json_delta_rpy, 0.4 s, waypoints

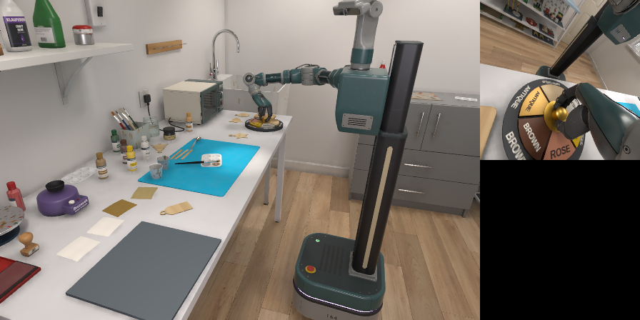R 506 -340 42, 0 -1 -100, -89 46 0, 18, tips 5 31 122, 25 61 124, 6 68 124, -10 43 56, -22 42 50. Base. Camera 35 1285 554, 32 -85 -41, -93 -36 1

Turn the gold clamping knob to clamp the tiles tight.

{"arm": {"position": {"x": 0.3, "y": -0.3, "z": 0.1}, "rotation": {"roll": 0.1, "pitch": 0.1, "yaw": 0.0}, "grip": 0.04, "thumb": {"thumb_x": 13.2, "thumb_y": 21.0, "thumb_z": -6.0}, "index": {"index_x": -3.0, "index_y": -8.9, "index_z": -3.0}, "middle": {"middle_x": -1.0, "middle_y": -11.0, "middle_z": -3.0}, "ring": {"ring_x": -0.1, "ring_y": -0.6, "ring_z": 0.3}, "little": {"little_x": 0.3, "little_y": 0.0, "little_z": -0.1}}}
